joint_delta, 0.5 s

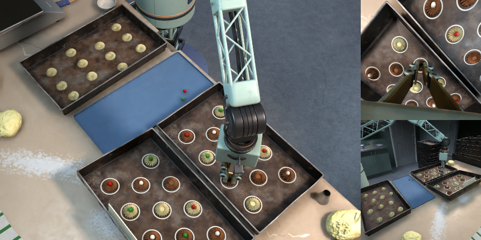R joints 60 64 64 0 53 24, 527 -870 912, 0 0 -100, -100 -10 0, 13. Torso joints 222. Base. Camera 534 -1454 2111, -16 52 -84, 95 31 1

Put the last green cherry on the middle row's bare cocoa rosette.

R501493505500502499507 B500500500
